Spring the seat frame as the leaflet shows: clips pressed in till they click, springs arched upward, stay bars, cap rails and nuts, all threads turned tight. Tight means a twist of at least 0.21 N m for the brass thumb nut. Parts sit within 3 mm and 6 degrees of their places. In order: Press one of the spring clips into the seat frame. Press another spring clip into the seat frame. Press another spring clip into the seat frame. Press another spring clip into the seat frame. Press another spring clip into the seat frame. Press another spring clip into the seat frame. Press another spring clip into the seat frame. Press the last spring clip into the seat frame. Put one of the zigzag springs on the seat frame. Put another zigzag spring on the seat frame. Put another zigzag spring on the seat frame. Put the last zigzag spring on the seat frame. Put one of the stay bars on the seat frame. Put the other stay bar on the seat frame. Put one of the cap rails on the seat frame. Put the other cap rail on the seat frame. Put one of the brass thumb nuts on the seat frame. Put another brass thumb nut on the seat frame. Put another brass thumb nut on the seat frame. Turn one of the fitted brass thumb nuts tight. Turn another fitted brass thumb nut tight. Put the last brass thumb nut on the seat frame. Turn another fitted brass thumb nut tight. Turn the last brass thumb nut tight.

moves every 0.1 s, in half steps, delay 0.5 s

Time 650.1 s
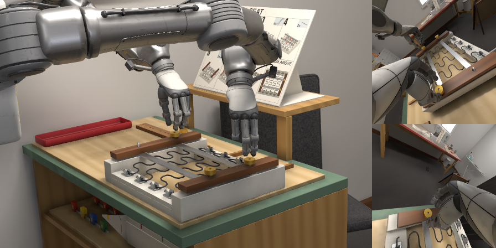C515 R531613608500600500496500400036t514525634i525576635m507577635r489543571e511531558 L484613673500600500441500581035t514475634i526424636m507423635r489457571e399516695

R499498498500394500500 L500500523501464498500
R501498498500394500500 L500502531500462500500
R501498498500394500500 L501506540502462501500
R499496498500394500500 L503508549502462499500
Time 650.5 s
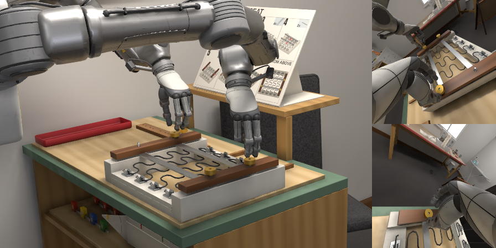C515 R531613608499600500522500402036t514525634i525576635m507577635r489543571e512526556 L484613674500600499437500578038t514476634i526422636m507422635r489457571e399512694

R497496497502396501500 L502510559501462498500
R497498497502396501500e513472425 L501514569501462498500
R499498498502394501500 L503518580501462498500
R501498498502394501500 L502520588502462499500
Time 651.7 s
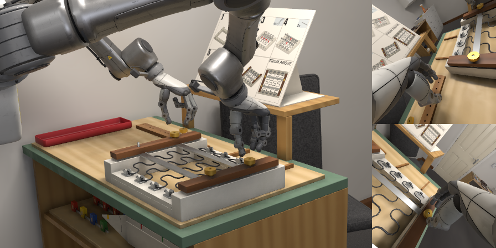C515 R530613608500600498562501579036t514525634i525576635m507577635r489543571e517505521 L486621709501600500401501510039t514477634i526422636m507422635r489457571e391519700

R498500499 L504522582501462498500
L504520576501462498500
L502518565502462499500
L501514556504462499500
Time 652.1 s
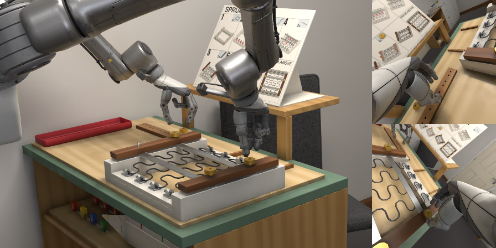C515 R531613608500600500543500590036t514525634i525576635m507577635r489543571e516502523 L486624721501600500401501486039t514477634i526422636m507422635r489457571e393522699

L502512544502464499500
L504510537502466499500
L502510530502464499500
L500510523502464501500
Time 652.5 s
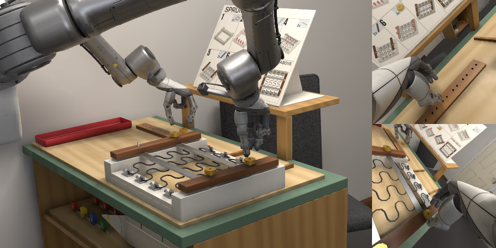C515 R531613608500600500544500590036t514525634i525576635m507577635r489543571e516502523 L487629739502600500409502459039t514477634i526422636m507422635r489457571e399528697

L496510513502470501500
L496508505502478501500e520520487
L496504499502488501500e515516492
hold
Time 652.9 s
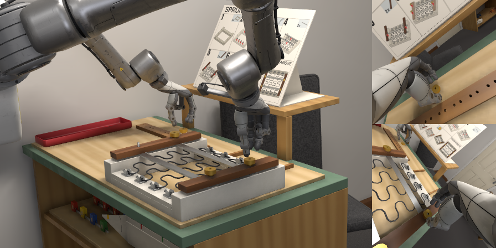C515 R531613608500600500544500590036t514525634i525576635m507577635r489543571e516502523 L488632749503600501422503437039t514477634i526422636m507422635r489457571e406530693

hold
hold
hold
hold
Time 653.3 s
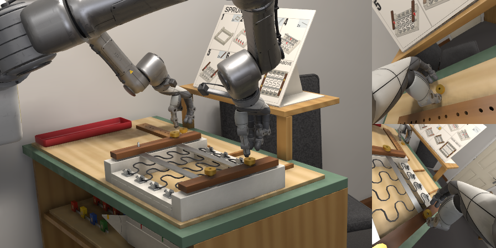C515 R531613608499600500544500590036t514525634i525576635m507577635r489543571e516502523 L488634752502600502436503423039t514477634i526422636m507422635r489457571e409532691

R495500496 L496498493
hold
R495500496
hold
hold
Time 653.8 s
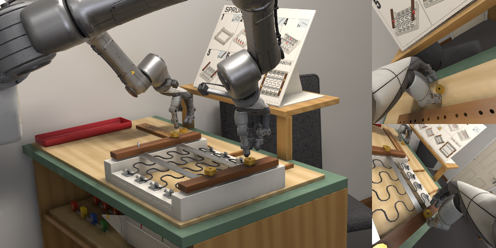C515 R531613608499600500544500590036t514525634i525576635m507577635r489543571e516502523 L488634752502600502437503423039t514477634i526422636m507422635r489457571e409532691

L495508496
L495518496
L495524495e499536498
L495522496e498538499
L494514498
hold
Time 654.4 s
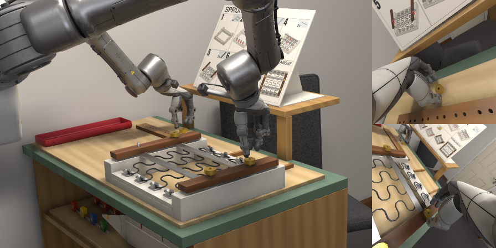C515 R531613608499600500544500590036t514525634i525576635m507577635r489543571e516502522 L488634752502600502437503423039t514477634i526422636m507422635r489457571e409533691

hold
Lt500498500i499503500m500502500
Lt501495500i499506500m500505500
Li500506500
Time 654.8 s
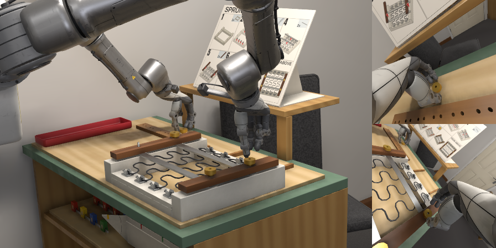C515 R531613608499600500544500590036t514525634i525576635m507577635r489543571e516502522 L488639752502600502437503423039t514477634i526422636m507422635r489457571e408538692

Lt501494500i500506500m500505500
Lt501495500i500506500m500505500
Lt501494500i500506500m500505500
Lt501494500i500506500m500505500
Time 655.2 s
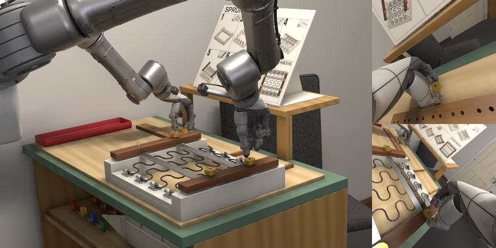C515 R531613608499600500544500590036t514525634i525576635m507577635r489543571e516502522 L488640752502600502437503423036t514476634i525424636m507424635r489457571e408538691

Lt501493500i500501500m500505500
Lt501495499m500505500
Li500503499m500501500
Lt501490497i499506498m499503498r500500499
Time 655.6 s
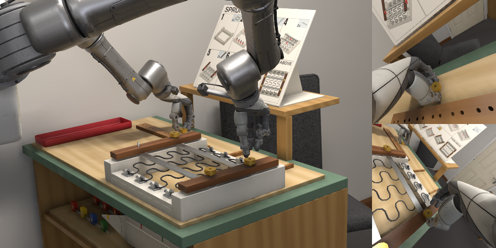C515 R531613608499600500544500590036t514525634i525576635m507577635r489543571e516502522 L488639752502600502437503423026t515473635i526431636m507430635r489457571e408538691

Lt502484496i499508498m499505497r500500497
R493498496 L497496497t502481495i499508498m499507497
R481494486e502506486 L497480497t502482496r500500497
R463490475e503510466 L496464493502496501500t501483496i498509498r500500497e488482507
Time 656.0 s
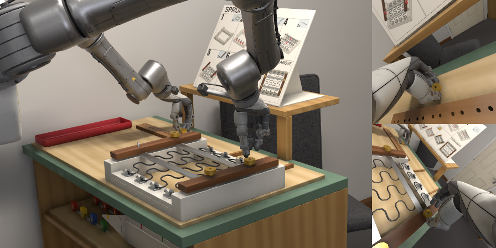C515 R531613608499600500544500590036t514525634i525576635m507577635r489543571e516502522 L488639752502600502437503423022t515472635i526433636m507434636r489457571e408538691

R441488459e503512451 L489460474502486501500t501485496i498510497r500500497e475476516
R424488445e500506471 L479466450500476500500t501485496r500500497e467476520
R417494441e500512448 L474470424500474500500t501485496r500499497e461478522
R421498447 L470470406500476500500t501485496r500499497
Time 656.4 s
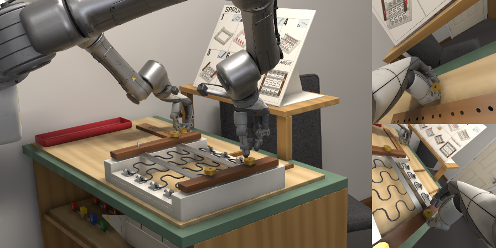C515 R530613607499600500544500590036t514525634i525576635m507577635r489543571e516502521 L488639752502600502437503423019t515469634i527434636m506434635r489457568e408537692

R438512455 L469472396500478500500t501485496r500499497
R457514469 L470470394498480499500t501485496
R476512483 L468476393498480501500t501485496r500499498e499466498
L467476395497480503500t501485496e513466491
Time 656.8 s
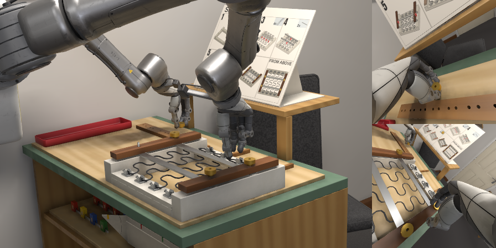C515 R516610597500600501544499590036t514525634i525576635m507577635r489543571e517504508 L485631743502600503448504414018t515469635i527434636m506434635r489456564e400531697

L466474393497478503500t500485496r500498499e518470488
L465474395499474502500t500485496e525480486
L465476395499472502500t500485496e530484483
L468474393498474501500t500485496e538480477
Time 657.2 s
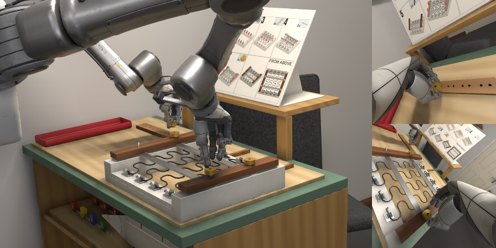C515 R506613590500600501544500590036t514525634i525576635m507577635r489543571e517508502 L479625721502600504462505408018t515469635i527434636m506434635r489455561e394523699

L466478393497476503500t500485496
L466476393499478504500t500485496m501506498
L466476393499480504500t500485496i497511497
L466478393499480504500t500485495i497511496e553490465
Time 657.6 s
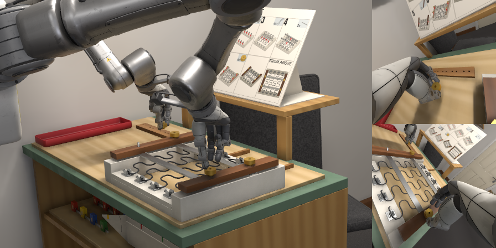C515 R506613590500600500544500590036t514525634i525576635m507577635r489543571e517508502 L472620699502600504479505402018t515469635i527434636m506434635r489453560e397518697

L465482395499476504500t500485496e556492462
L468486400499472504500t500485496e556500462
R498500499 L475498425499474502500t500484496i498510497m500505498e542520475
L484508452498478501500t500484496e511578505
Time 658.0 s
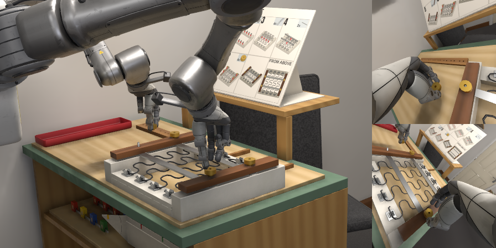C515 R506613590499600500544500590036t514525634i525576635m507577635r489543571e517508502 L466614677501600504495504400019t515469635i527434636m507434635r489453560e404514692

L491518481t500483496e493594517
L494520498t500484496e493562510
L496514501499498502500t500484496e499526504
Lt500484495
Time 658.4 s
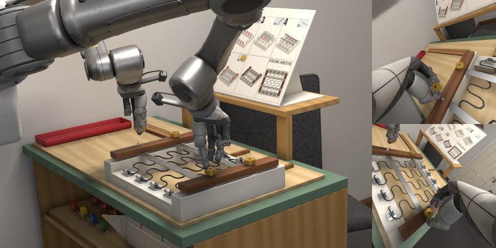C515 R506613590499600500544500590036t514525634i525576635m507577635r489543571e517508503 L460611657501600504513504401019t515470635i526435636m507435635r489453560e415514685

L497500497500500500500t500484495
Lt500484495
Lt500484496
Lt500484496
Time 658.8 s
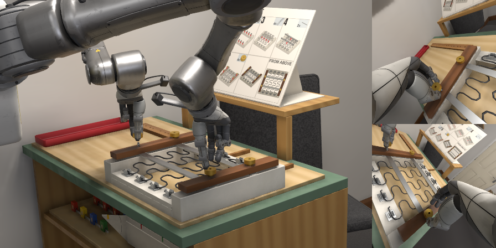C515 R506613590499600500544500590036t514525634i525576635m507577635r489543571e517508502 L459615655499600503519503402019t515469635i526434636m507435635r489453560e413527688

R498498501 L498498501t500484496
R498498501 L499498504t500484496
L499500504t500484496
Lt500484496
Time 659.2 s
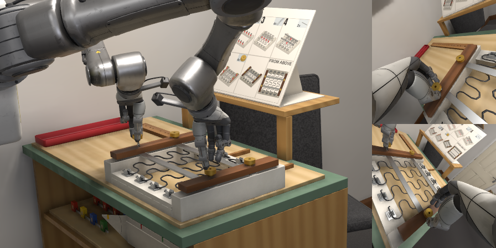C515 R506613590499600500544500590036t514525634i525576635m507577635r489543571e517508502 L459615655499600503519503402019t515469634i526434636m507434635r489453560e413528688

Lt500484496i498511496
Lt500484496
Lt500484496
L498500501498500499500t500484496
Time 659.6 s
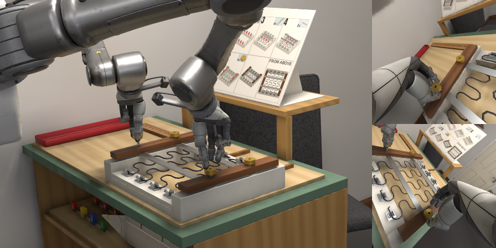C515 R506613590499600500544500590036t514525634i525576635m507577635r489543571e517508503 L459615655499600503519503402019t515469635i526434636m507435635r489453560e413528688

L497502503t500484496
L497504503498500499500t500484496
L498506501t500486496i497509497m500504498
L498508499t500488497i497508497m500503498
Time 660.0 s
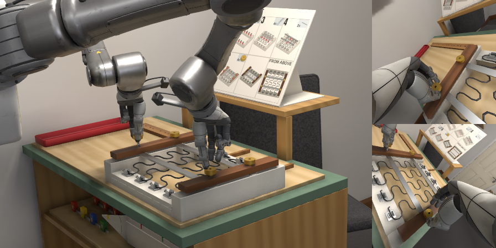C515 R506613590499600500544500590036t514525634i525576635m507577635r489543571e517508503 L459615656499600503519503402019t515470635i527435636m507435635r489453560e413528688

L498508499t500488497
Lt500488497m500503499
Lt500488497
Lt500488497
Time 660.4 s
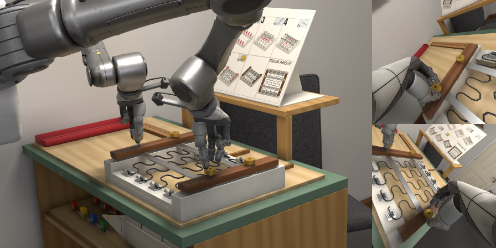C515 R506613590499600500544500590036t514525634i525576635m507577635r489543571e517508503 L459616656499600502519502402019t515470635i527435636m507435635r489453560e412528689

Lt499488497
Lt499488497
Lt499488497
R498504499 L496502499498500499500t500485496i498510497m500505498
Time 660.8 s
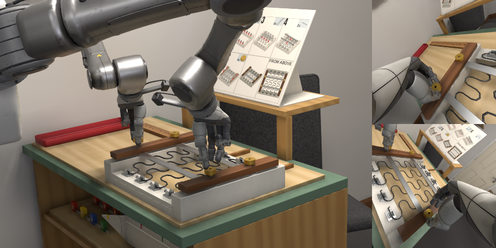C515 R506613590499600500544500590036t514525634i525576635m507577635r489543571e517508503 L459617656499600502519502402020t515470635i526434636m507434635r489453560e413529689

R499514498 L498506501496500499500t500484496
R499522498 L498506501496500499500t500484496
R497524497 Lt500484496
R496518499 Lt500484495
Lt500484495
Lt499484495
